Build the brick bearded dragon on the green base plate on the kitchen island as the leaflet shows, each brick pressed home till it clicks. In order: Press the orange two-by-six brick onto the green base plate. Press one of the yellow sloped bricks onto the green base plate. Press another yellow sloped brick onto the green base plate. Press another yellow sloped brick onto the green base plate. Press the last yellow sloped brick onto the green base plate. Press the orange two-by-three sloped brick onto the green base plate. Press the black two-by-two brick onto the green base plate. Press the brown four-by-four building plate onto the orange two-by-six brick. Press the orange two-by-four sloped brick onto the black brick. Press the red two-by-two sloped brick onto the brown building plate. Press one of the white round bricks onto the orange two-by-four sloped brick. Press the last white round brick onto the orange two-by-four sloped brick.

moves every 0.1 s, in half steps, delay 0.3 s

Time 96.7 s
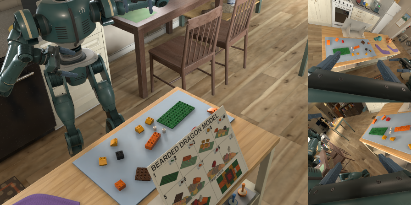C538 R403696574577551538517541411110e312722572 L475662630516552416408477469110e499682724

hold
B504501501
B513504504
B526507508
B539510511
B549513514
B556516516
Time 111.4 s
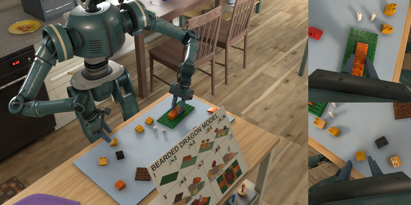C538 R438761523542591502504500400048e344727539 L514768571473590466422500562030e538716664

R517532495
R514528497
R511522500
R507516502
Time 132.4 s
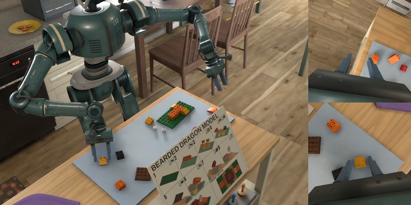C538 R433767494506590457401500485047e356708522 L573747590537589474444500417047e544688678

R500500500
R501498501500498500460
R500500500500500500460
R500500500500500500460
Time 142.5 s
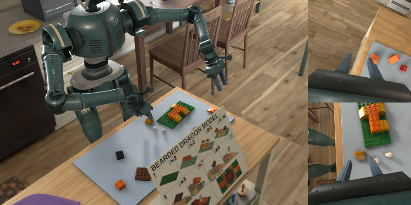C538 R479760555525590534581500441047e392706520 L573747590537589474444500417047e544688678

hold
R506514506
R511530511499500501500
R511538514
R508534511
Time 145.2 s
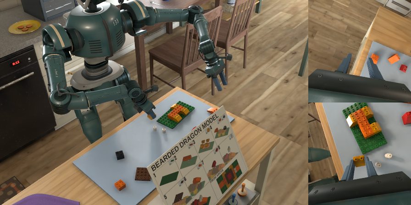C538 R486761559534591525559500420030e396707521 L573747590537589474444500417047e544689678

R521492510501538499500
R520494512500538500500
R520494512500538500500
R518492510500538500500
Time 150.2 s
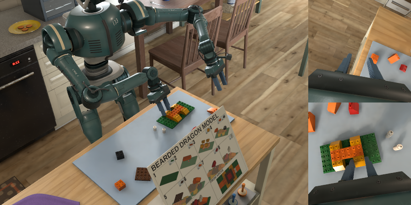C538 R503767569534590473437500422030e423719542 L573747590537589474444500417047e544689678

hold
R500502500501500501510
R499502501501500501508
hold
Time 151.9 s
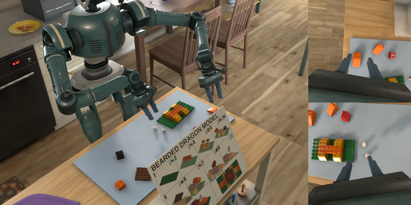C538 R486755549540590484464500407047e398710523 L562752569524590464417500444047e546692664

R428496417500466500500 L475528452500530500500
R428496417500464500500 L485524464500522500500
R428496417500464500500 L493520479500512500500
R430500420500466500500 L499512490
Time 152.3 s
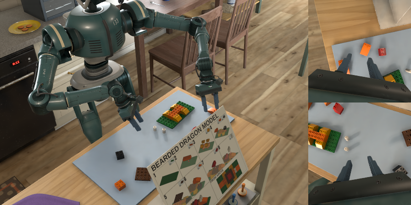C538 R471755531543590495489500401047e374704518 L555757557513590460405500468047e545695653

R435506424500468500500
R446514436500472500500 L500500500
R461520449500476500500
R481524469500484500500
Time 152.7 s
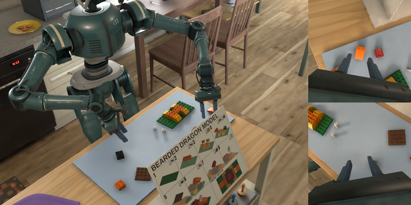C538 R456754514544590506514500401047e358699519 L553761551509591459402500479047e544698648

R495526486500492500500
R501516496
hold
hold
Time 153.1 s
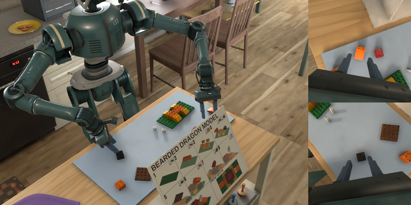C538 R447758502542590514531500405047e354699520 L553761551509591459402500478047e544698648

hold
L502516493
L502532484
R500502500 L500538483
L502532484
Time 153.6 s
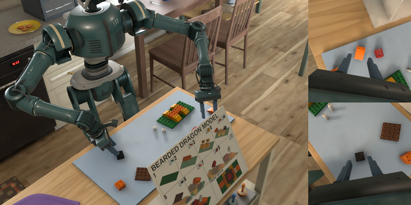C538 R447760502542590514531500405047e355700520 L553761551509591459402500478047e544698648

L503526489e495504483
L503518492
R500500500
L500504500
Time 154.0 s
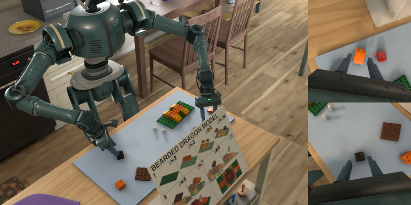C538 R447760502542590513531500405047e355700520 L553768548509591459402500478047e542701644

hold
L500500500500500500460
L500500500500500500460
L500500500500500500460
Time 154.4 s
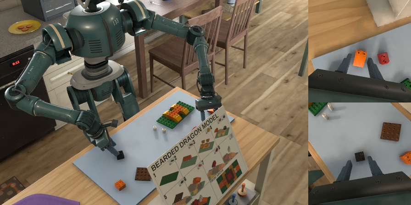C538 R447760502542590513531500405047e355700520 L553770547509591459402500478047e542701642

L500500500500500500467
hold
hold
L497488503501504499500
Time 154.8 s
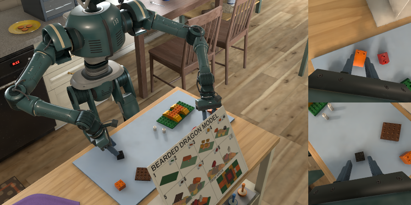C538 R447760502542590514531500405047e355700520 L553770547509591459402500478031e542701642

L491468508500508500500
L484456521500518500500
L473462541500530500500
L462472553500536500500
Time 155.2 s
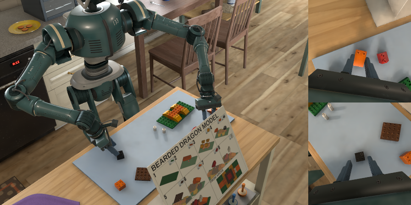C538 R447760502542590514531500405047e355700520 L552767548508591459402500481030e543700644

L458480557500538500500
L457484559500538500500
L457486562500538500500
L457488562501540501500
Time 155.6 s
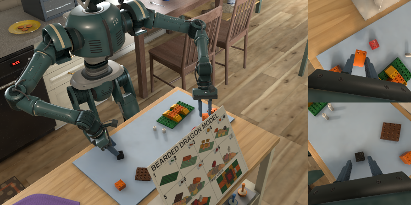C538 R447760502542590514531500405047e355700520 L547761556500591458400501501030e545697652

L457490562501540501500
L457490562501538501500
L457492562500538500500
L460498559500538500500
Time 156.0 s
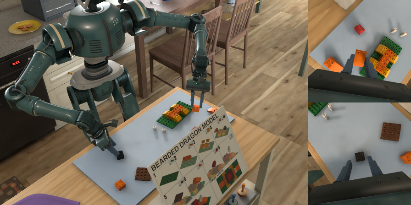C538 R447760502542590514531500405047e355700520 L537758569488591459404501529030e545695664

L464508555501534501500
L473518541501526501500
L484524521500514500500
L494522508500506500500
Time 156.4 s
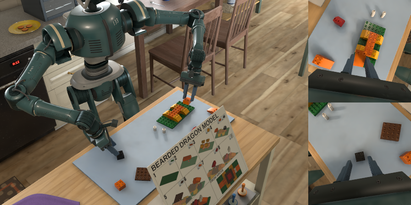C538 R447760502542590514531500405047e355700520 L529757582478591464416501554030e545693674

hold
hold
hold
hold
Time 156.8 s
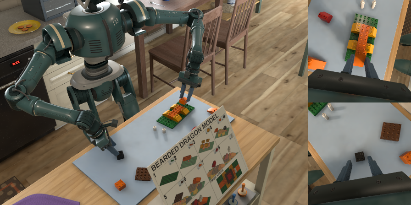C538 R447760502542590514531500405047e355700520 L525761586474591467422500562030e544693677

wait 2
L499504499
L499508499
L500516500
L501520501
L500522500
L499522499
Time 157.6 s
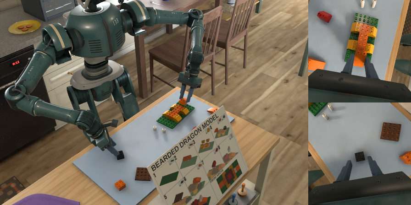C538 R447760502542590513531500405047e355700520 L525762586474591467422500562030e544694677

L500518497e502500493
L501510499
L500504500
L500502500
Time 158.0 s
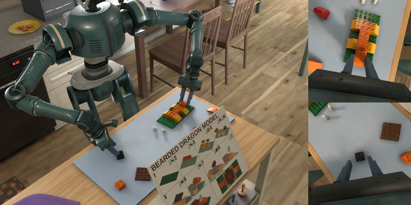C538 R447760502542590513531500405047e355700520 L525767586474591467422500562030e544695676

hold
hold
L500502500500498500500
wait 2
L500512500
L500522500
L500530500
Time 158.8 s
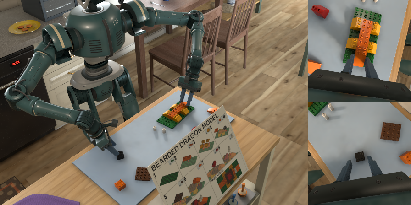C538 R447760502542590513531500405047e355700520 L525768586474591467422500562030e544695676

L500534500
L500532500
L500530500
L500518500
